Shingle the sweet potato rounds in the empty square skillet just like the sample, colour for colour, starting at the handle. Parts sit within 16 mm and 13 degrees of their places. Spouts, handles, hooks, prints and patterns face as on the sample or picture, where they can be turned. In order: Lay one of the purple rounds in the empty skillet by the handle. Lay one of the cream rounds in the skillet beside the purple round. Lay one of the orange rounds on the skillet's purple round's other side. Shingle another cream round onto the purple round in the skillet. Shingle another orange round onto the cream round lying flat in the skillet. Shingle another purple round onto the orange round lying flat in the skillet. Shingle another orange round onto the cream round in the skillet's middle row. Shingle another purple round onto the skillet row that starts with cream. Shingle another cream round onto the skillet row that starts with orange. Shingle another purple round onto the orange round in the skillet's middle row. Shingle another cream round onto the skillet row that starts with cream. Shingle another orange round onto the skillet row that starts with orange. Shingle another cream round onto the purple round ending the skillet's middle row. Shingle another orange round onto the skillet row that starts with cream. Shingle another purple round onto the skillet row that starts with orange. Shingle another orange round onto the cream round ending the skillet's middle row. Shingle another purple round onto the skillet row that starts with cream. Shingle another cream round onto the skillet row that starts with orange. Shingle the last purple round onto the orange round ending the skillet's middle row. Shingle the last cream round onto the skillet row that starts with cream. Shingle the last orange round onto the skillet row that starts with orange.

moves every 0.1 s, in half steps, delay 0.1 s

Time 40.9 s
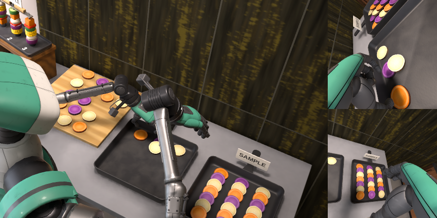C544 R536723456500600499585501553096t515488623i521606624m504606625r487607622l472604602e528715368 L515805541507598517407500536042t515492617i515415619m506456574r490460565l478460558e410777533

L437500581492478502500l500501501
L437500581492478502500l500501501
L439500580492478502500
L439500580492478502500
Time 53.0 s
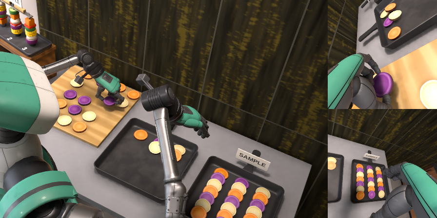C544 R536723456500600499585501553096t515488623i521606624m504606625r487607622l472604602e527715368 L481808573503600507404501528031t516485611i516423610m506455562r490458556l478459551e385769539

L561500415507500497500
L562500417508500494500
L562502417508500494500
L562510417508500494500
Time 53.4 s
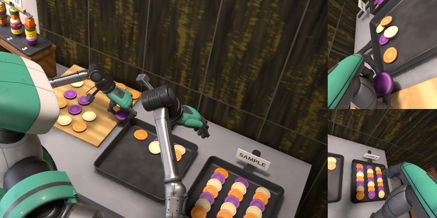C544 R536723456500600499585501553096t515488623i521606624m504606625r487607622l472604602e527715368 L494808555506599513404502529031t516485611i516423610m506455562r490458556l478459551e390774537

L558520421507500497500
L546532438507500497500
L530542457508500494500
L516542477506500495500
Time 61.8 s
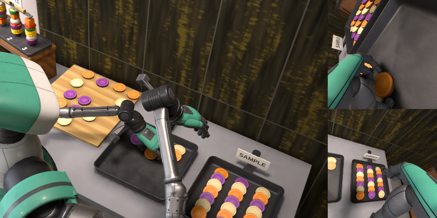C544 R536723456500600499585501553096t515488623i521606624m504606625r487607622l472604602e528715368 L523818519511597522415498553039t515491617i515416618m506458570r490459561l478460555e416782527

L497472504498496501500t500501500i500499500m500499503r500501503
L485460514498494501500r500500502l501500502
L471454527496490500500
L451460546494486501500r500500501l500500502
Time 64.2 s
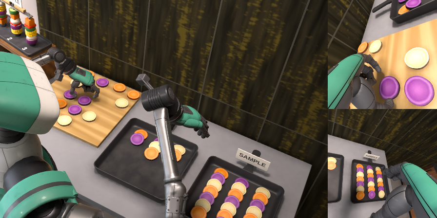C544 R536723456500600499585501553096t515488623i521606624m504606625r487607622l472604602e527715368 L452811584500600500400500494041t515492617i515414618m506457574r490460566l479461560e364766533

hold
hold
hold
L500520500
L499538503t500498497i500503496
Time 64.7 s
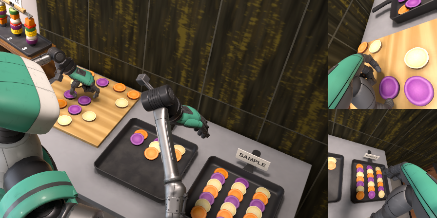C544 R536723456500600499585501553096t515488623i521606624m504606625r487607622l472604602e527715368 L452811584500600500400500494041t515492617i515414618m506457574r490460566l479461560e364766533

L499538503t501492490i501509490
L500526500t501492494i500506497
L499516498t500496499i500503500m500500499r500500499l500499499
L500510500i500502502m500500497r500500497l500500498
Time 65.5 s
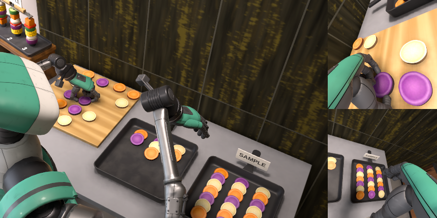C544 R536723455500600499585501553096t515488623i521606624m504606625r487607622l472604602e527715368 L452818584500600501400500494032t515486611i516422611m506456570r490460563l479461556e366768531

L507464492m500500497r500500497l500500498
L514464487m500500497r500500497l500500498
L510478489m500500497l500500498
Lt501494499m500500497r500499498l500499498
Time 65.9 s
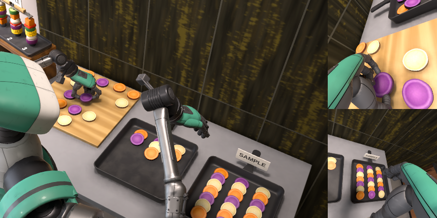C544 R536723456500600499585501553096t515488623i521606624m504606625r487607622l472604602e528715368 L454812583500600500400500494031t515485610i516423611m506456567r490460559l479461554e365766532

L501498502
Lm500499498r500499498l500499499
L502498499
L515490486
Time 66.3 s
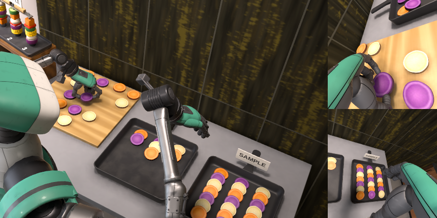C544 R536723456500600499585501553096t515488623i521606624m504606625r487607622l472604602e527715368 L454811583500600500400500494031t516485610i516423611m506456564r490459557l479459552e365766533

L533482471r499499499l500499499
L550482456502500499500
L564486445504500498500
L574492438505502497500r500498499
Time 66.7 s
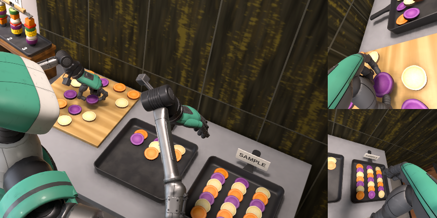C544 R536723456500600499585501553096t515488623i521606624m504606625r487607622l472604602e527715368 L463808576500600501400500494031t516485610i516423611m506455563r490458556l478458551e367766534

L579496433505502497500
L580498431505502497500
L580500431506502495500
L580500431506502495500
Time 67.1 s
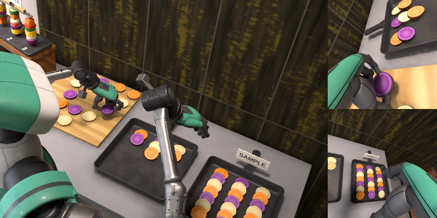C544 R536723456500600499585501553096t515488623i521606624m504606625r487607622l472604602e527715368 L480808561502600505400502496031t516485610i516423611m506455563r490457555l478458551e374769536

L580500431507502497500
L581500432507502497500
L581500432505502496500
L581498432505502496500
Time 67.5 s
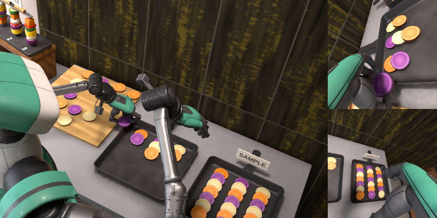C544 R536723456500600499585501553096t515488623i521606624m504606625r487607622l472604602e528715368 L498808546504599510400505498031t516485610i516423611m506455563r490457555l478458551e388776534

L580498431507502497500
L580500431507502497500
L580500431505502497500
L581500432505504496500
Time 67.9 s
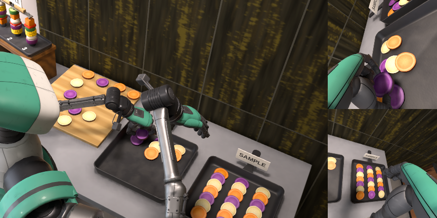C544 R536723456500600499585501553096t515488623i521606624m504606625r487607622l472604602e528715368 L516808532506599514400506500031t516485610i516423611m506455563r490457555l478458551e405782529

L579502433506504495500
L577510434507502497500
L573518436507502497500
L560532449506502495500
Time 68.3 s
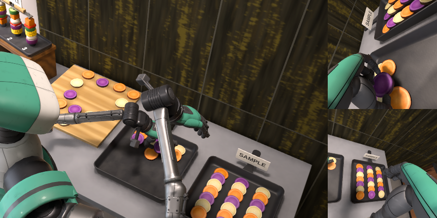C544 R536723456500600499585501553096t515488623i521606624m504606625r487607622l472604602e527715368 L533810517508598518400508502031t516485610i516423611m506455563r490457555l478458551e422783522

L541544465505502496500
L520544482503502496500
L508534494504502498500t500495499i501504499
L500520500t500498500i500501500
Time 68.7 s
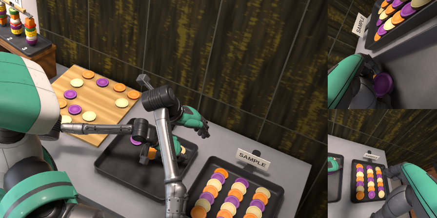C544 R536723456500600499585501553096t515488623i521606624m504606625r487607622l472604602e527715368 L541818511511597522401510504031t516485610i516423611m506455563r490457555l478458551e429784515

L498508501t500501501i500500501
L498502501t500502503i500499503
L498498501t500502504i500499504
L497492499t499502505i500498505
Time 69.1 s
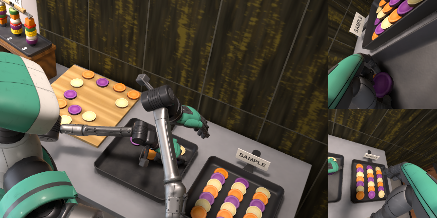C544 R536723456500600499585501553096t515488623i521606624m504606625r487607622l472604602e527715368 L541819510511597522401510505034t515486612i515421613m506455563r490457555l478458551e429785514

L497490499t499503505i500498505
L499492498t498503504
hold
Lt499502502
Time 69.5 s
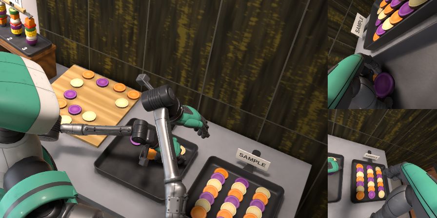C544 R536723456500600499585501553096t515488623i521606624m504606625r487607622l472604602e528715368 L541818510511597522401510504038t514489618i515418618m506455563r490457555l478458551e429785515

Lt500501501
L498498501t501501500
L498488501
L496472506t502500499i500499500m500500501r500501501l500500501
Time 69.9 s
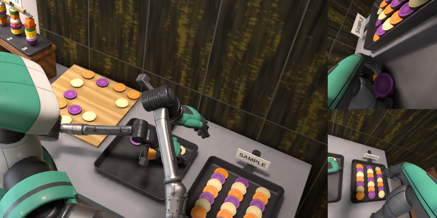C544 R536723456500600499585501553096t515488623i521606624m504606625r487607622l472604602e527715368 L540817510511597522401510504038t514490619i515418618m506455563r490457555l478458551e429785515

L487456519498504501500t501501499i500498500m500501504r500501502
L473452537495506503500i500497500m500501507r500502506l501502505
L461460561493506503500t500502499m500501507r500502505l500501503
L448472581494508505500m500500506r500503504l501502505
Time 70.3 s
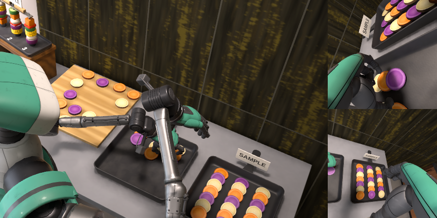C544 R536723456500600499585501553096t515488623i521606624m504606625r487607622l472604602e527715368 L537808516511597520401509507040t515490618i515416618m506457569r490459560l478460554e427783519

L440486589494508505500m500500504r500502503l501501504
L440494589492508506500i500499500r500501503
L440498589492508506500l500500502
L441498590494508505500m500500501
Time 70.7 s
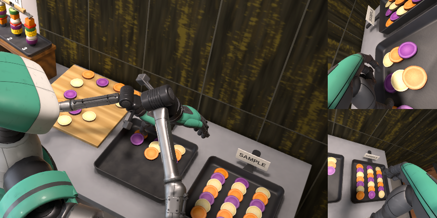C544 R536723456500600499585501553096t515488623i521606624m504606625r487607622l472604602e527715368 L524806535508599514401506513041t515492617i515415618m506457573r490461564l479461558e417780529

L440498591494508505500r500499501l500500501
L440500591492508506500r500499501
L441498590491508504500r500499501
L441498590493508503500
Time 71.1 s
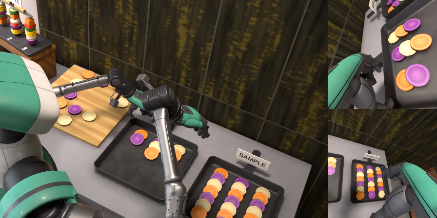C544 R536723456500600499585501553096t515488623i521606624m504606625r487607622l472604602e527715368 L511806554505599509402504518041t515492617i515415618m506457574r490460565l478461559e407775536

L441500590494508505500r500500501
L441502590494508505500
L446504586494508505500
L452510576494508505500
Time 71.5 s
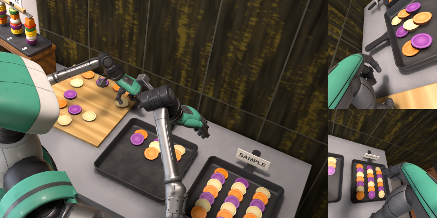C544 R536723456500600499585501553096t515488623i521606624m504606625r487607622l472604602e527715368 L498806574503600503403502524041t515492617i515415618m506457574r490460566l479461560e402769541

L463520558495506504500
L475526536497504504500
L490518516
L497506504
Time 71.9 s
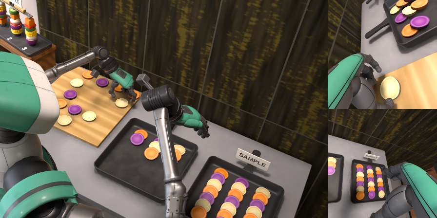C544 R536723456500600499585501553096t515488623i521606624m504606625r487607622l472604602e527715368 L491810584500600500404500528041t515492617i515415618m506457574r490460566l479461560e404766543

hold
hold
L500520500
L500540500t500498497i500503496
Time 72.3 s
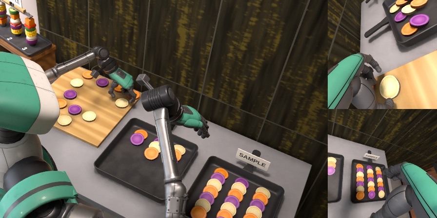C544 R536723456500600499585501553096t515488623i521606624m504606625r487607622l472604602e527715368 L491811584500600500404500528041t515492617i515415618m506457574r490460566l479461560e404766543

L501540497t501492490i501508489
L501528497t500492494i500506496
L500518500t500496499m500500499r500500499l500500499
L500510500t499501502i499500501l501500500
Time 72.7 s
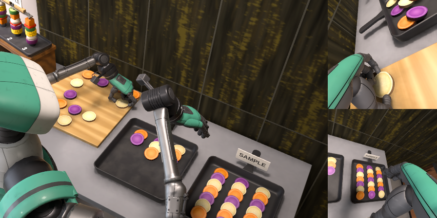C544 R536723456500600499585501553096t515488623i521606624m504606625r487607622l472604602e527715368 L491818584500600500404500528033t516486610i516420611m506457574r490460566l479461560e405768541

L500510500t500497501i500504498m500500498r500500498l500500499
L498508501t500495500i500505498m500500497r500500497l501500497
L500494500t501494500i501506498m500500497
L501478497t501493499i501506498m500500497r500500497
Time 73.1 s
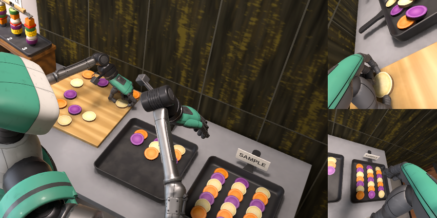C544 R536723455500600499585501553096t515488623i521606624m504606625r487607622l472604602e527715368 L491818584500600500404500528032t515486611i515422611m506457571r490460563l479461557e405768541

L504466489m500500497r500500497l500500498
L502464481m500500497l500500498
L502476486m500500497r500500497l500499498
L502490495t500494499m500500497l501499498
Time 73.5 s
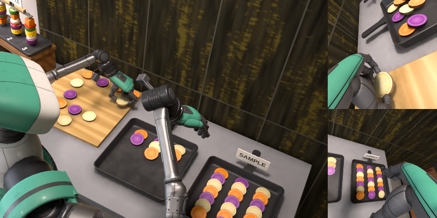C544 R536723456500600499585501553096t515488623i521606624m504606625r487607622l472604602e527715368 L492812582500600500404500528031t516485611i516422610m506457568r490460560l479461555e403768542

hold
Lm500500497r500499498l500499498
L501498497
L504490480
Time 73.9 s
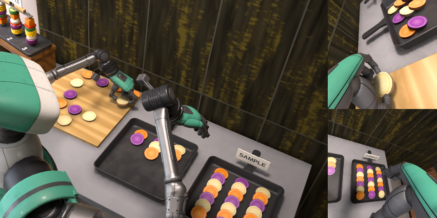C544 R536723456500600499585501553096t515488623i521606624m504606625r487607622l472604602e527715368 L492812581500600500404500528031t516485611i516423610m506456564r491460558l479459552e403768542

L509482458502500499500m500499499r499499499l500499499
L514482433504500498500
L519486415507500497500
L523494405509502496500m500499500r500498499
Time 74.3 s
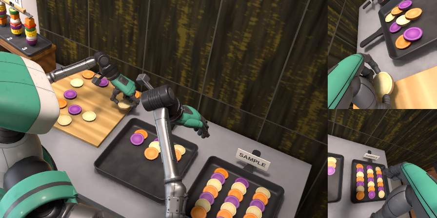C544 R536723456500600499585501553096t515488623i521606624m504606625r487607622l472604602e527715368 L494809571501600502404500528031t516485611i516423610m506456563r490459557l478458551e400769541

L525498399511502495500
L525502395510500493500
L525504395510500493500
L524512398511500495500
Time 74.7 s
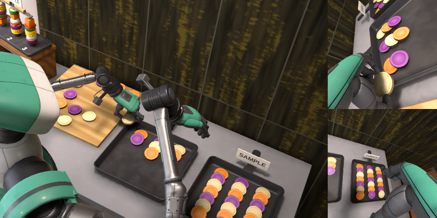C544 R536723456500600499585501553096t515488623i521606624m504606625r487607622l472604602e527715368 L500808549505599510404502529031t516485611i516423610m506455563r490457556l478458551e395774537

L523520405511500495500
L518534422510502493500
L512544446510502493500
L506542471509500496500
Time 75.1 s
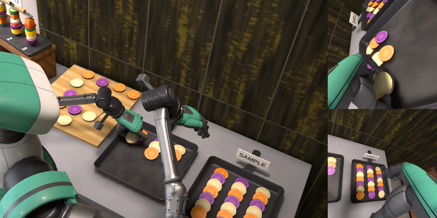C544 R536723456500600499585501553096t515488623i521606624m504606625r487607622l472604602e527715368 L505814531510598518405504529031t516485611i516423610m506455563r490457556l478458551e395779532

L501532488505500497500t500495499i501504499
L499520498504500498500t500498500i500501500
L500510500t500501501i500500501
L500504500t500501502i500499503
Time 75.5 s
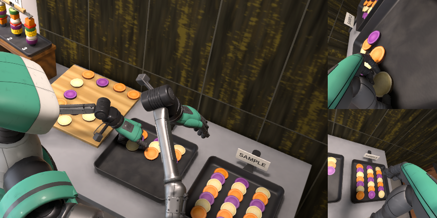C544 R536723456500600499585501553096t515488623i521606624m504606625r487607622l472604602e527715368 L505819528511597523405504529032t515485610i516422610m506455563r490457556l478458551e394782529

L500498500t500502504i500498504
L497490499t499502505i499498505
L497488499t499503506i500497505
L497492499t500501503i500498504m500501502r500501501l500501501
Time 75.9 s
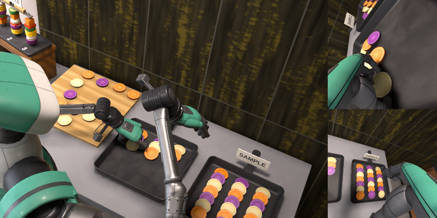C544 R536723456500600499585501553096t515488623i521606624m504606625r487607622l472604602e527715368 L505819528511597523405504529036t515488615i515419615m506455563r490457556l478458551e394782529

Lt501502501i500498502m500501505r500501502l500500503
L500498500t501502500i500498501m500502507r500502506l501502505
Lt500503500i500498500m500501507r500501504l500501503
Lm500500506l501503504
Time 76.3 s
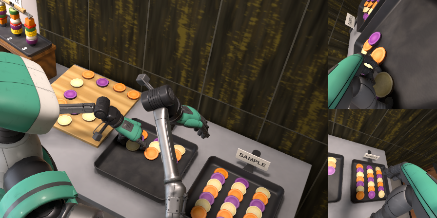C544 R536723456500600499585501553096t515488623i521606624m504606625r487607622l472604602e527715368 L505818528511597523405504529039t516490617i515416618m506456568r490459559l478459554e394782529

Lr500500502
L500492500l501501503
L498480501500498500500m500500501r500500502
L490466507498496501500r500500502
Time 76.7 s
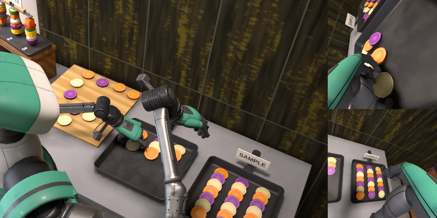C544 R536723456500600499585501553096t515488623i521606624m504606625r487607622l472604602e527715368 L505817528511597523404504529041t515492617i515415618m506456573r490459563l479462558e394782529

L476454516494492501500r500500502l500500501
L457456530492488502500r500500502
L435466545492486502500e441474515
L421478553492486502500e426468511
